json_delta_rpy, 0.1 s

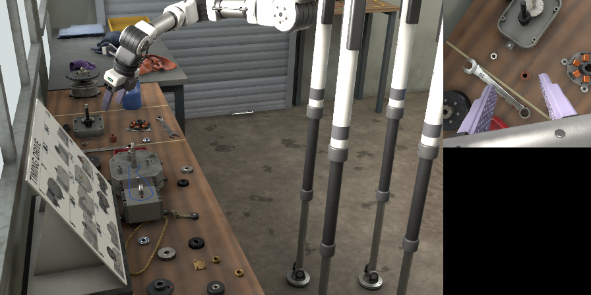R 772 18 136, 38 -21 -90, -48 -88 0, 56. Base. Camera 491 1485 690, -3 -90 -43, -100 3 0

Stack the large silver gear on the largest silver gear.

{"arm": {"position": {"x": -14.8, "y": 18.6, "z": 1.8}, "rotation": {"roll": -0.1, "pitch": -0.1, "yaw": 1.2}}}
